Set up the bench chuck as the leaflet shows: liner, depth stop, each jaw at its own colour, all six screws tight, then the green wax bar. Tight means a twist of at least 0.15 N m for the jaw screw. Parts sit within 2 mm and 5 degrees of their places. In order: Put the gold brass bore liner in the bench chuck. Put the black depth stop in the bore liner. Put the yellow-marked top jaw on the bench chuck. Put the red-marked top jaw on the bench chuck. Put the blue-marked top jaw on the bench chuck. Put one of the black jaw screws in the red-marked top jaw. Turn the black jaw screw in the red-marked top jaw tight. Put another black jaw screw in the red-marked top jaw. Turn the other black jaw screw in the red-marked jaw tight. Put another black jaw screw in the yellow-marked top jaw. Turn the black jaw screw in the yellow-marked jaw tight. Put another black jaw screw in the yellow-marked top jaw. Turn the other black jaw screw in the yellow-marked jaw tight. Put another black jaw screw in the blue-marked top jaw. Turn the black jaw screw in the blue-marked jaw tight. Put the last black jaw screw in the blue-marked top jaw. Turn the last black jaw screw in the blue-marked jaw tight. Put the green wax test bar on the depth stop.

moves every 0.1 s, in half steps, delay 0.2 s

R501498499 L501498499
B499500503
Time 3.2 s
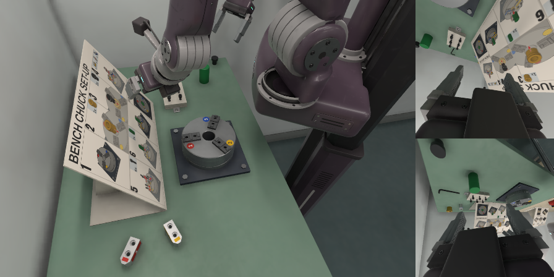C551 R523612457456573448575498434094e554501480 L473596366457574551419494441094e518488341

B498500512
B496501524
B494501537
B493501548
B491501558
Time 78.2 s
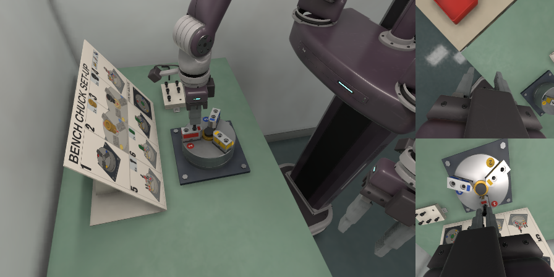C551 R500621361501600501516500401010e535511390 L570601280478594474422499563048e602485319

R501510501
R501510501
R500510503
R501508501
R501508501
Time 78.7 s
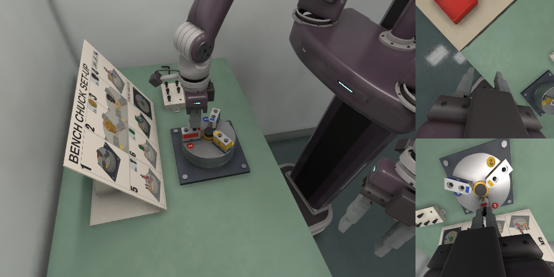C551 R500624361501600501516500401010e535512389 L570601280478594474422499563048e602485319

R501510501
R500510503
R500510503
R501510501
R503508503
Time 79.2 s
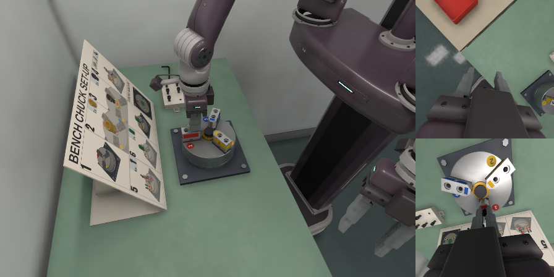C551 R500627361501600501516500401010e533515388 L570601280478594474422499563048e602485319

R503496503
hold
hold
hold
hold
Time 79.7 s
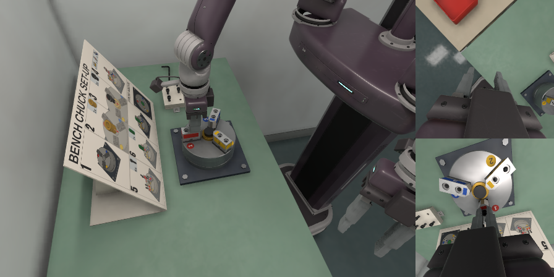C551 R500628361501600500516500401010e533515388 L570602280478594474422499563048e602485319

hold
R501496504500532500500
R501496504500568500500
R501498504501594499500
R501500504501608499500
R503500503500614500500
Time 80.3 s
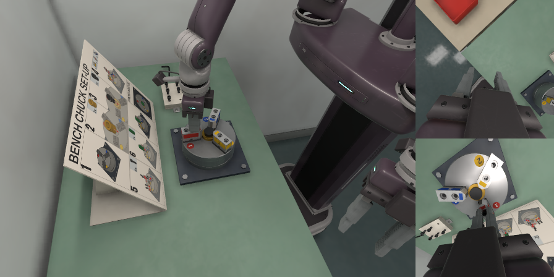C551 R500627361501600501473501404010e533515388 L570601280478594474422499563048e602485319

R501500501500616500500
R500498503500616500500
R500498503500616500500
R500498503501616499500
R500498503501616499500
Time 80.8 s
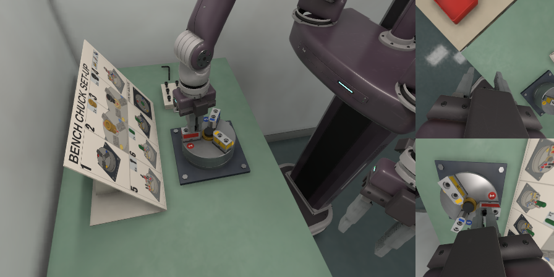C551 R500628361501600500403501476010e533515388 L570602280478594474422499563048e602485319

R500498503500616500500
R500498503500616500500
R500498503500616500500
R499498504500616500500
R499498504500616500500
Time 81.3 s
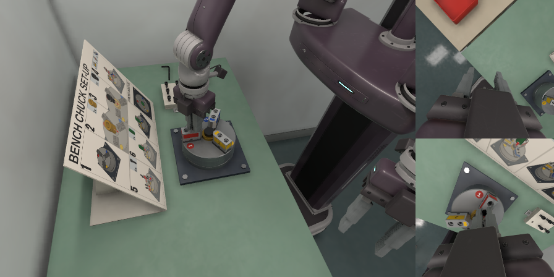C551 R500628361501600501433501574010e533516388 L570601280478594474422499563048e602485319

R499498504501614501500
R499498504501614501500
R499498504500616500500
R500498506500616500500
R500498506501616501500
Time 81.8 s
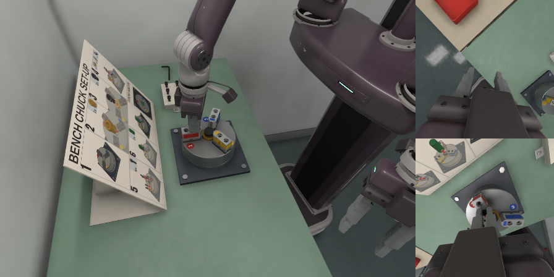C551 R500628361501600500534499594010e533516388 L570601280478594474422499563048e602485319

R500498506501614501500
R500498506500616500500
R500498506500616500500
R500498506503616500500
R500498506503616500500
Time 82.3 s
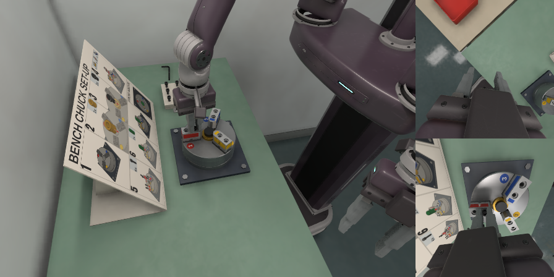C551 R500628361501600500599499515010e533516388 L570601280478594474422499563048e602485319

R500498506501608501500
R500498506500568500500
R500498506500524500500
hold
hold
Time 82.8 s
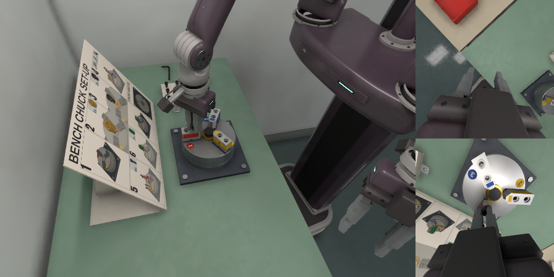C551 R500628361502600500583499445010e533516388 L570601280478594474422499563048e602485319

R501496504501466501515
R501496504501430501506
R501494504500404500500
R500496503500386500500
R500498500499380501500
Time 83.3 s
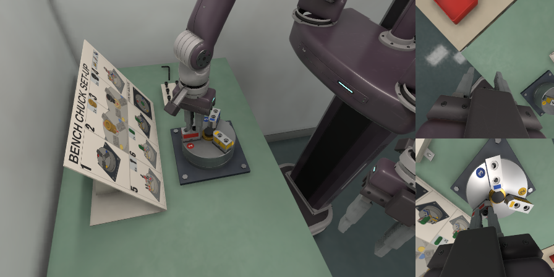C551 R500627361501600501599499484016e534515388 L570601280478594474422499563048e601485319

R501500501500380500500
R501498501500378500500
R501498501499380499500
R501498501499380499500
R501498504500378500500
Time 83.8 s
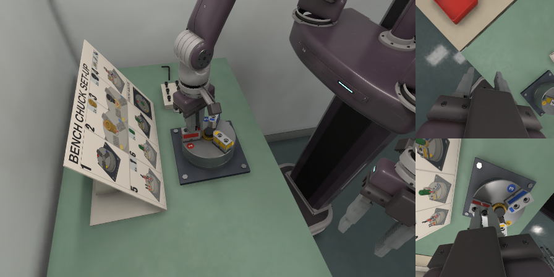C551 R500627361501600501557499582016e534515388 L570601280478594474422499563048e602485319

R501498504500380500500
R501498501500380500500
R501498501500380500500
R501500501500380500500
R501500501499378499500
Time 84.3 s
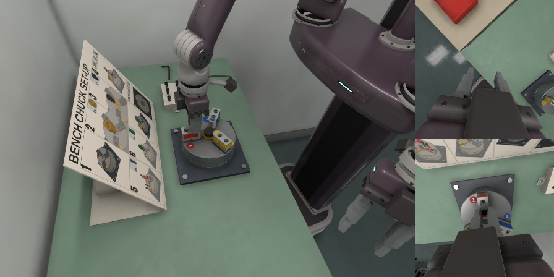C551 R500627361501600501451500587016e534515388 L570601280478594474422499563048e602485319

R501498501499380499500
R500498503499380501500
R501498504499380501500
R503498503500380500500
R501498501500380500500
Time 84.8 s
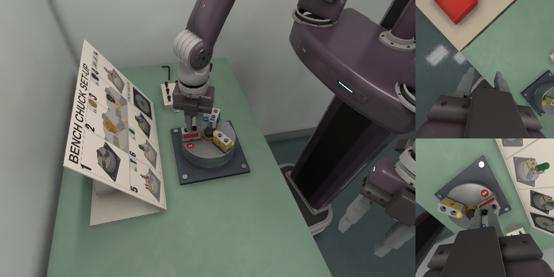C551 R500627361501600500400501493016e534516389 L570601280478594474422499563048e602485319

R501498501499380501500
R500498503499380501500
R500498503500380500500
R501498501500380500500
R501498501499380501500
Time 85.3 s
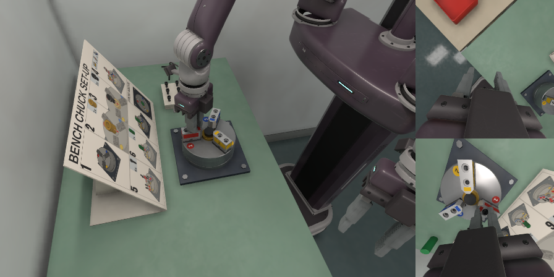C551 R500627361501600501462501407016e534516388 L570601280478594474422499563048e602485319

R503500503499388501500
R503502503500430500500
R501502501500474500500
R499504501
R500506503
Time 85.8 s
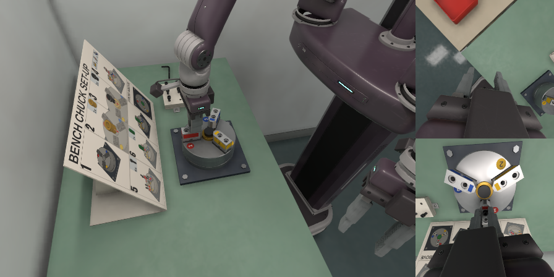C551 R500628361501600501537500407016e534516388 L570601280478594474422499563048e602485319

hold
hold
R501494501
R501490501
R501490501
hold
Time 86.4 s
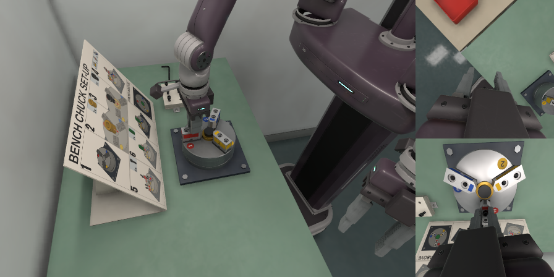C551 R500628361501600501537500407016e533516388 L570601280478594474422499563048e602485319

hold
hold
R501498501500532500483
R501498501500568500500
R501498501500596500500
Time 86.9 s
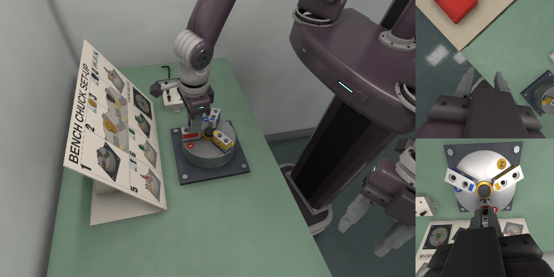C551 R500627361501600501528500404016e534516388 L570601280478594474422499563048e602485319

R501498501500612500500
R500498503500620500500
R501498504500620500500
R500498503500620500500
R501498501501620499500
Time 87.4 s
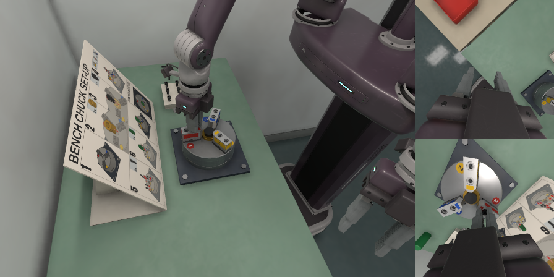C551 R500627361501600500442501419010e534516389 L570601280478594474422499563048e602485319

R501498501501622499500
R501500501500620500500
R500500503500620500500
R500498503500620500500
R500498503500620500500
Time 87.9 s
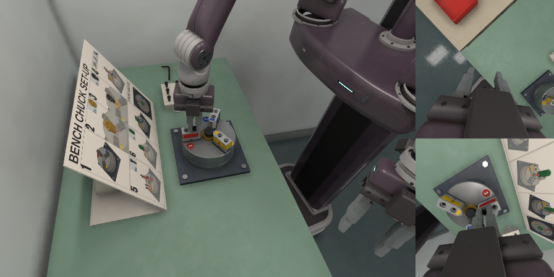C551 R500627361501600501401501516010e534516388 L570601280478594474422499563048e602485319

R500498503500620500500
R500498503500620500500
R500498503500622500500
R500498503500620500500
R500500503500620500500
